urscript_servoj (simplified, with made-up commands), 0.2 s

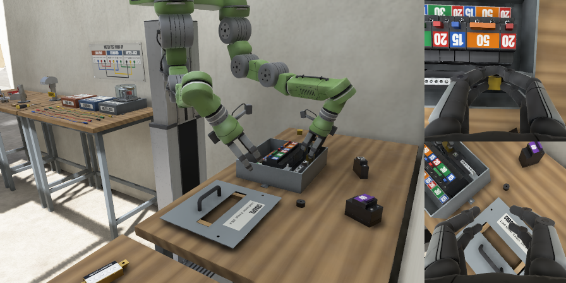R joints 41 -36 96 45 81 -127 54, 454 -336 152, 38 42 -82, 75 -67 0, 51, tips 19 -34 147, 18 34 147, -18 34 147, -18 -34 147. L joints -19 25 44 21 65 -145 -12, 507 19 65, -37 0 -93, 0 100 0, 0, tips 18 7 142, 18 -3 140, -18 -18 146, -18 16 146. Torso joints 803. Base. Camera 853 -1060 485, -56 76 -32, 81 58 -4
right: servoj([0.7222, -0.6317, 1.6695, 0.7881, 1.4052, -2.2181, 0.9377])
right: rq_move(151)
right: set_thumb([0.019, -0.034, 0.147])
right: set_index([0.018, 0.034, 0.147])
right: set_middle([-0.018, 0.034, 0.147])
right: set_ring([-0.018, -0.034, 0.147])
left: servoj([-0.3305, 0.4444, 0.7731, 0.3632, 1.1324, -2.5227, -0.2095])
left: rq_move(255)
left: set_thumb([0.018, 0.007, 0.142])
left: set_index([0.018, -0.003, 0.140])
left: set_middle([-0.018, -0.018, 0.146])
left: set_ring([-0.018, 0.016, 0.146])
set_torso([0.803])
set_base([0.000, 0.000, 0.0000])

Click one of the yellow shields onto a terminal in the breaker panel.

right: servoj([0.7227, -0.6327, 1.6692, 0.7889, 1.4051, -2.2177, 0.9368])
left: servoj([-0.3307, 0.4412, 0.7764, 0.3662, 1.1318, -2.5226, -0.2093])
left: set_thumb([0.018, 0.006, 0.140])
left: set_index([0.018, 0.000, 0.137])
left: set_middle([-0.018, 0.003, 0.136])
left: set_ring([-0.018, -0.004, 0.136])
set_base([0.000, 0.000, -0.0001])
